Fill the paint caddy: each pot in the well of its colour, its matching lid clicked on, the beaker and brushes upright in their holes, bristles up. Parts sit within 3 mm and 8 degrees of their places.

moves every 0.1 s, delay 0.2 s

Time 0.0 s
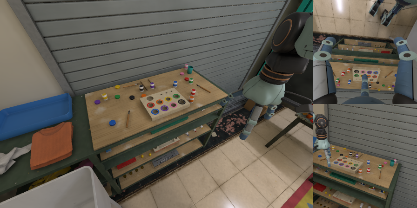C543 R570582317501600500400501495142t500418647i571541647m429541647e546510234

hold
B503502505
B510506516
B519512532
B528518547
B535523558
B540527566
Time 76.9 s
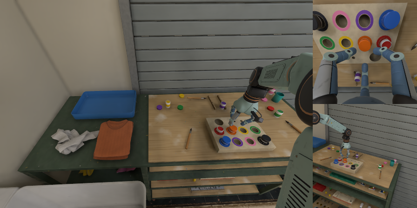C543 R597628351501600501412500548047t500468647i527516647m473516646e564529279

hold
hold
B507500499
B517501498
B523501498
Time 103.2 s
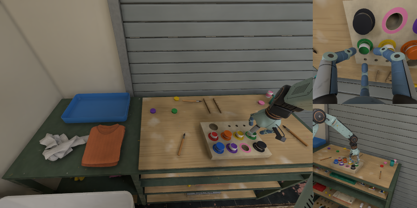C543 R617631341512598518412502548048t500467646i528516646m472516646e567524270

R457501525498499504500
R454506526498499504500
R455507525498499504500
R454507525498498504500
R454508525497499503500
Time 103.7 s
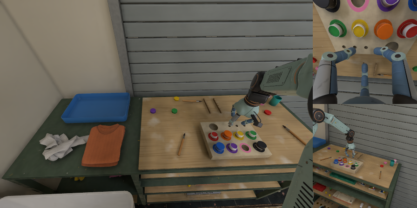C543 R598628351507599515412499547050t500467646i528517646m472516646e562524273

R454508525497500503500
R454508526498499503500
R455507525498499502500
R455507525497500502500
R455507525497500502500
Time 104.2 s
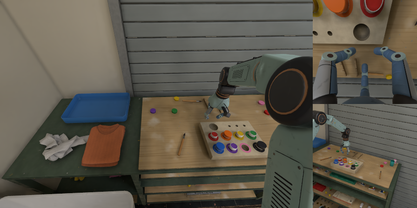C543 R570632366501600509411497546050t500467646i528517646m472516646e556531283

R454507526498500501500
R455507525498500500500
R454508525498500500500
R455508525498500500500
R457508524498500500500
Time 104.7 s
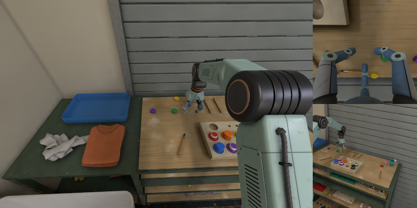C543 R545636380500600503411499546050t500467646i528517646m472516646e548542295

R463509520
R476512513499500500500
R489513506
R497509502
hold
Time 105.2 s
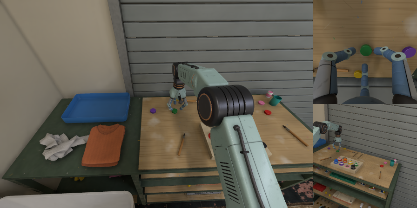C543 R527641390501600500411501546050t500467646i528517646m472516646e538559306

hold
hold
R500506500
R500513501501501501500t500504500i496498500m504498500
R500516501
R500514500500500500500t500504500i496498500
